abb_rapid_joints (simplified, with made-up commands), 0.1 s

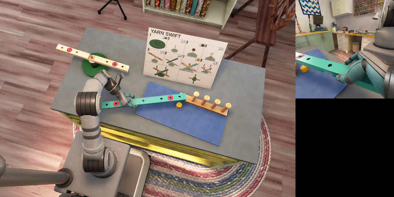R joints -16 36 2 106 138 -88 33, 396 -62 112, 26 -71 -66, -92 -38 5, 18, tips 12 17 104, 12 58 105, 5 38 52. Torso joints 491. Base. Camera 44 -230 1184, 34 10 -94, 27 -96 0
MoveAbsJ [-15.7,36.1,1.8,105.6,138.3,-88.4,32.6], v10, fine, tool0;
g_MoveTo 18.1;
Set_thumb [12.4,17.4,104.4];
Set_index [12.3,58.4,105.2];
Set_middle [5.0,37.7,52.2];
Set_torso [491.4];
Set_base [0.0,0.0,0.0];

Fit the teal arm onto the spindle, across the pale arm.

MoveAbsJ [-22.9,34.7,6.6,104.5,136.4,-91.7,32.3], v300, fine, tool0;
g_MoveTo 3.4;
Set_thumb [15.9,47.7,93.5];
Set_index [17.1,30.2,94.1];
Set_middle [5.1,37.7,52.7];
Set_base [0.1,0.2,0.0];
